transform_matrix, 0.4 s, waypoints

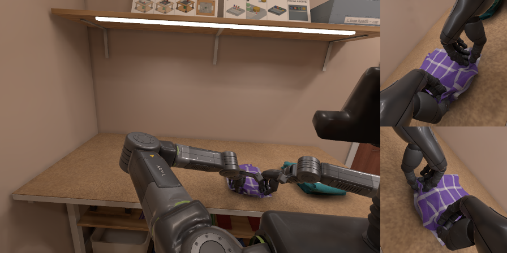R 556 -57 15, 12 7 -99, 84 52 14, 0, tips 17 43 121, 21 58 125, 4 58 124, -12 55 122, -27 57 109. L 555 57 15, 12 -7 -99, -85 50 -14, 0, tips 16 -44 121, 21 -59 124, 4 -57 124, -13 -55 122, -28 -58 109. Base. Camera -128 255 510, 95 3 -31, 5 -100 6
right matrix: -0.525 0.843 0.117 0.556 0.851 0.520 0.068 -0.057 -0.004 0.135 -0.991 0.015; gripper: 0.000; thumb: 0.017 0.043 0.121; index: 0.021 0.058 0.125; middle: 0.004 0.058 0.124; ring: -0.012 0.055 0.122; little: -0.027 0.057 0.109
left matrix: -0.510 -0.852 0.119 0.555 -0.860 0.505 -0.071 0.057 0.001 -0.139 -0.990 0.015; gripper: 0.000; thumb: 0.016 -0.044 0.121; index: 0.021 -0.059 0.124; middle: 0.004 -0.057 0.124; ring: -0.013 -0.055 0.122; little: -0.028 -0.058 0.109
base: 0.000 0.000 0.000

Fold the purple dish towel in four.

right matrix: -0.515 0.847 0.135 0.559 0.857 0.509 0.075 -0.058 -0.005 0.154 -0.988 0.021; thumb: 0.017 0.054 0.116; index: 0.021 0.049 0.121; middle: 0.004 0.055 0.123
left matrix: -0.502 -0.854 0.136 0.558 -0.865 0.496 -0.079 0.057 0.000 -0.157 -0.988 0.021; thumb: 0.018 -0.055 0.116; index: 0.020 -0.050 0.121; middle: 0.004 -0.054 0.123; ring: -0.013 -0.056 0.122; little: -0.028 -0.057 0.109
